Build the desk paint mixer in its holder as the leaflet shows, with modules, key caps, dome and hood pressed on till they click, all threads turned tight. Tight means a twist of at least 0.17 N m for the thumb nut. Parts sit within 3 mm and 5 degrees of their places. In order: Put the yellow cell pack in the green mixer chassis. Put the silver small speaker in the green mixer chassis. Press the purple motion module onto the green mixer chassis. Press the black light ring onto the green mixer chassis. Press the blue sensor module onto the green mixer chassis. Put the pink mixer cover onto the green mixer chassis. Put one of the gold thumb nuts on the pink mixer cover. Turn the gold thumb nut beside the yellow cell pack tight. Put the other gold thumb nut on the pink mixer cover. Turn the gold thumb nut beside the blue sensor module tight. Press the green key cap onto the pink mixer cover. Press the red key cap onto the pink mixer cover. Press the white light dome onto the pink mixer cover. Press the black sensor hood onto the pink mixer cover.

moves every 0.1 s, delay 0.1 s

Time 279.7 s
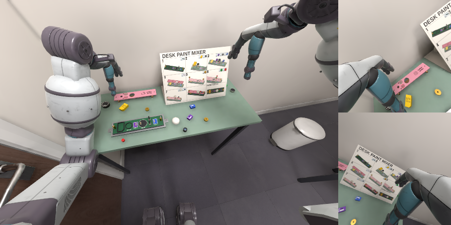C554 R572563357500600500494500600119t521486652i530630654m506630655e657565274 L435592363501600500506500400119t521514652i530370654m506370654e407628277 E496554

hold
B500499500
B500497501
B500494503
B499491505
B499487506
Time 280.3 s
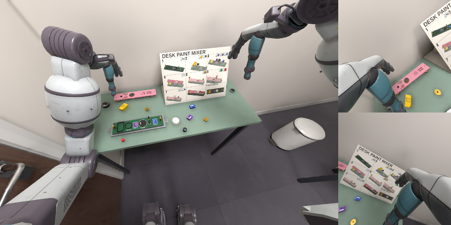C554 R572563357500600500494500600119t521486652i530630654m506630655e657565274 L435592363501600500506500400119t521514652i530370654m506370654e407628277 E496554

B499484507
B499481508
B498478510
B498475511
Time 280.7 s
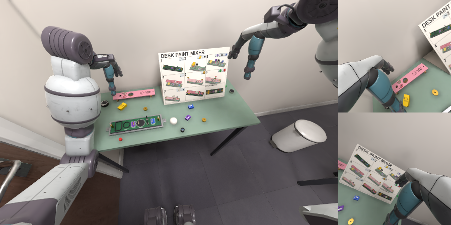C554 R572563357500600500494500600119t521486652i530630654m506630655e657565274 L435592363501600500506500400119t521514652i530370654m506370654e407628277 E496554

B498472513
B498470513
B498468515
B498466515
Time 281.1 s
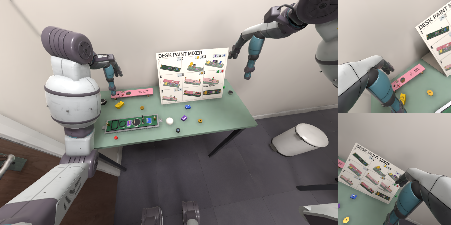C554 R572563357500600500494500600119t521486652i530630654m506630655e657565274 L435592363501600500506500400119t521514652i530370654m506370654e407628277 E496554

B498464517
B498462517
B498460518
B498459518
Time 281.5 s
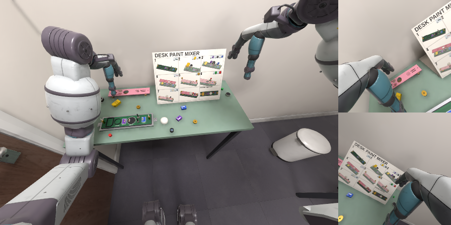C554 R572563357500600500494500600119t521486652i530630654m506630655e657565274 L435592363501600500506500400119t521514652i530370654m506370654e407628277 E496554

B498458519
B498458519
B497457519
B497457519
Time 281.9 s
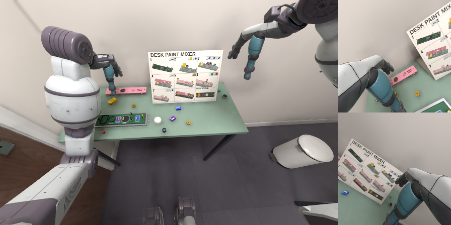C554 R572563357500600500494500600119t521486652i530630654m506630655e657565274 L435592363501600500506500400119t521514652i530370654m506370654e407628277 E496554

B497457520
B498457520
B498457519
B498458518
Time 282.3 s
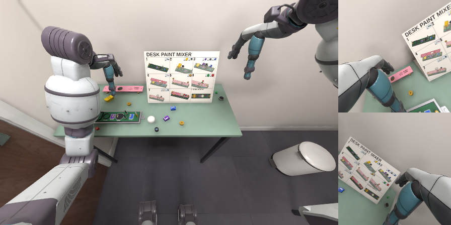C554 R572563357500600500494500600119t521486652i530630654m506630655e657565274 L435592363501600500506500400119t521514652i530370654m506370654e407628277 E496554

B498459518
B498461518
B498462517
B498464516
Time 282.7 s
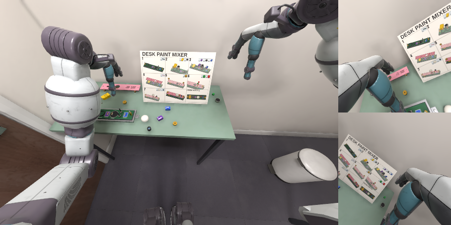C554 R572563357500600500494500600119t521486652i530630654m506630655e657565274 L435592363500600500506500400119t521514652i530370654m506370654e407628277 E496554

B498466516
B498468515
B498470514
B498473512
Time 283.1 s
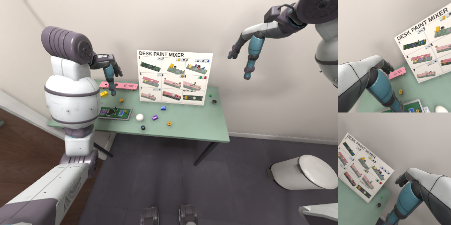C554 R572563357500600500494500600119t521486652i530630654m506630655e658565275 L435592363500600500506500400119t521514652i530370654m506370654e408628276 E496554

B498476511
B498479509
B499481508
B499484507
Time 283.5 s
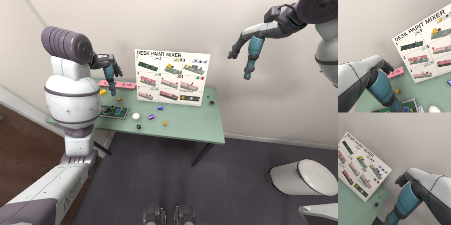C554 R572563357500600500494500600119t521486652i530630654m506630655e657565274 L435592363500600500506500400119t521514652i530370654m506370654e407628277 E496554

B499487506
B499491504
B500494503
hold
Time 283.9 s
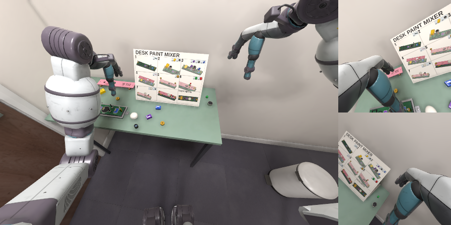C554 R572563357500600500494500600119t521486652i530630654m506630655e657565274 L435592363500600500506500400119t521514652i530370654m506370654e406628277 E496554

hold
hold
hold
hold
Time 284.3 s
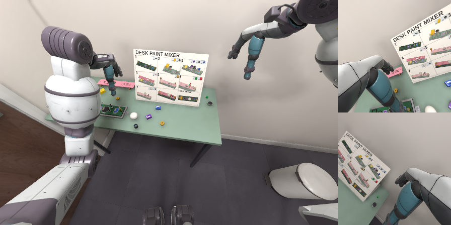C554 R572563357500600500494500600119t521486652i530630654m506630655e657565274 L435592363501600500506500400119t521514652i530370654m506370654e407628276 E496554

hold
hold
hold
R500497500e501494499 L500497500
R500489500e504481496 L500489500e497489500
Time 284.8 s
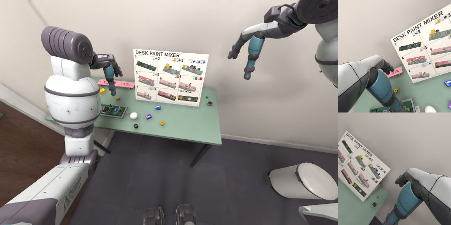C554 R572563357500600500494500600119t521486652i530630654m506630655e657565274 L435592363501600500506500400119t521514652i530370654m506370654e407628277 E496554

R500478499501500500500e506467494 L500478500501500500500e494478499
R500471499e505463493 L499471500e493471499
R500471499e503464494 L499471500e494469498
R500476500e502468494 L500477500e495472494
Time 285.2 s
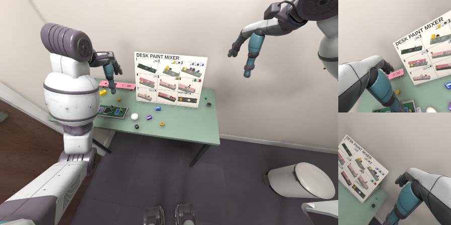C554 R572562358500600501494499600119t521486652i530630654m506630655e658559274 L435590365500600501506501400119t521514652i530370654m506370654e405625278 E496554

R500486501e502472491 L501487500e496476488
R500497501499500500500e502483493 L501498500499500500500e496487488
R500504500 L500503499
hold
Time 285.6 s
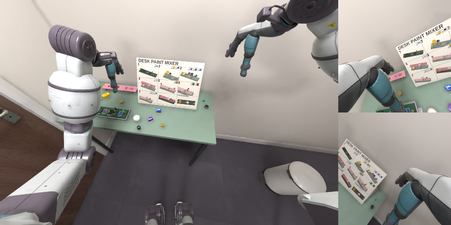C554 R572565363500600500494500600119t521486652i530630654m506630655e659559276 L435594370500600500506500400119t521514652i530370654m506370654e403627280 E496554

hold
L500498501
hold
E506497
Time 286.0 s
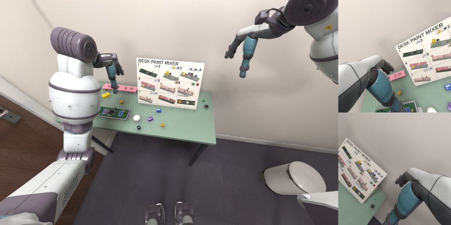C554 R572566363500600500494500600119t521486652i530630654m506630655e659559276 L435594370500600500506500400119t521514652i530370654m506370654e403627279 E496554

E525487
E546477
E556471
E545477
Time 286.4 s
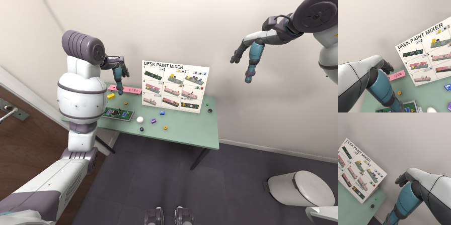C552 R581567357500600500501500600119t521486652i530630654m506630655e661560264 L445595373500600500499500400119t521514652i530370654m506370654e406628286 E500552

hold
hold
hold
hold
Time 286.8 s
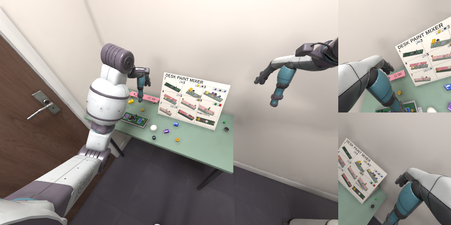C548 R599568343500600500516500599119t521486652i530630654m506630655e664562238 L467596379500600500484500401119t521514652i530370654m506370654e415629298 E509548

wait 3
Li499500500m500506500
Li496500500m500535495
Li494500499m501565470
Li493500499m502564449
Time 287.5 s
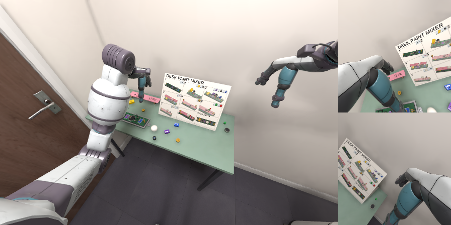C548 R599568342500600500517500599119t521486652i530630654m506630655e664562238 L467597379500600500483500401118t521514652i529371654m506380654e416629299 E509548

Lm503539446
Lm502513466
hold
Lm500501496
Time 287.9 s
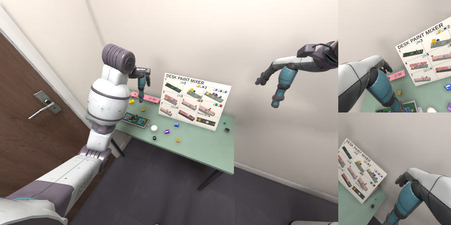C548 R599568342500600500517500599119t521486652i530630654m506630655e664562238 L467596379500600500483500401086t521514652i522370653m508444597e416629299 E509548

hold
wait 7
L494504505500503500500t500497501i500511502
L486510512500507500500t500493501i500514502
L474519523500513500500t500490501i500515501
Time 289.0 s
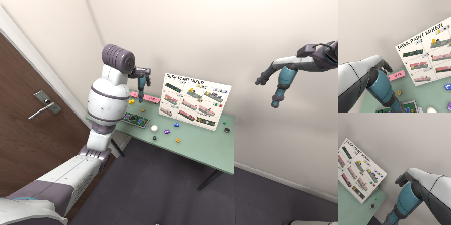C548 R599568342500600500517500599119t521486652i530630654m506630655e664562238 L467597380500600500482500402084t521513652i522373653m508445593e415629298 E509548

L465526532500518500500t500489500i500512500
L457532540500522500500t500490500i500511500
L455535543500524499500t500490500i500511500
L453536544501525499500t500489500i500506500e476488500
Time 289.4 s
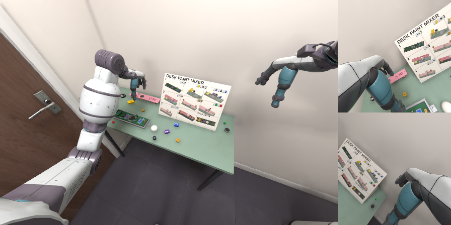C548 R599568342500600500517500599119t521486652i530630654m506630655e664562238 L455606391499600499460499408062t522501653i522391654m508445593e405627295 E509548

L453535544501525499500t500488500i500506500e481485506
L453535543501524499500t500498500i500502500e485480513
L454534543501524500500t500494500i500510500m500500498e489475520
L456536541501523500500t500499500i500501500m500501500
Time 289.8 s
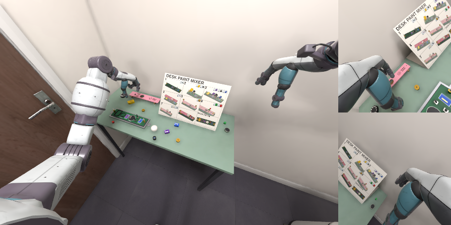C548 R599568342500600500517500599119t521486652i530630654m506630655e664562238 L436620409500600499431499427046t522489653i522399654m508445593e397621298 E509548

L461536537501521500500t500495500m500500501
L471536527501515500500t500496500m500500501
L481533517501510500500
L491527508
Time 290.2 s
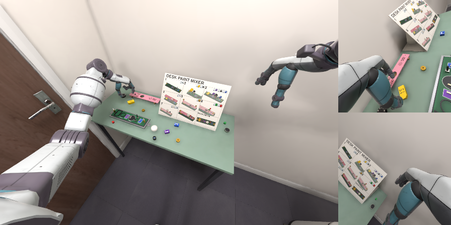C548 R599568342500600500517500599119t521486652i530630654m506630655e664562238 L421635423501600499414500449042t522486653i522401654m508446593e395610307 E509548

L497518503501502501500
L500509501
L500504500
hold
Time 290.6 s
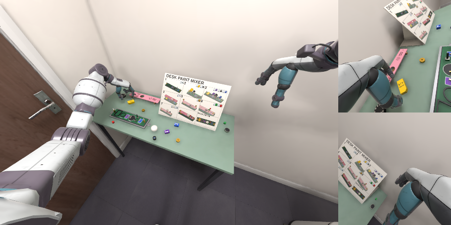C548 R599568342500600500517500599119t521486652i530630654m506630655e664562238 L419643426500600500412500453040t522484653i522400654m508446593e396610309 E509548

hold
hold
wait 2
L504507500
L508514500
